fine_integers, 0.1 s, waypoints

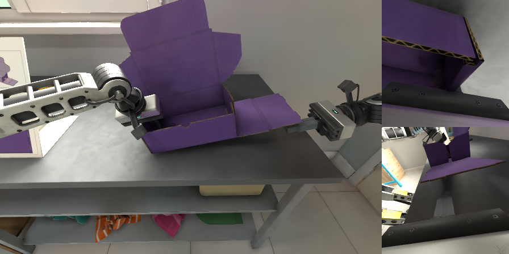R 432 -345 54, 15 94 -30, 99 -16 1, 0. L 536 35 23, 38 -28 -88, 12 96 -25, 9. Base. Head -9 40. Camera 124 -13 354, 76 -12 -64, -16 -99 0
43198,-34536,5400,-15612,-13446,-11577,0,53605,3535,2302,1010,27124,-3848,910,0,0,0,-1577,6961

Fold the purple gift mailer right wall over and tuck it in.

44190,-28820,4787,-15236,-13033,-11837,23,53620,3450,2321,1014,27008,-3926,0,-9,-2,-1,-1686,6943
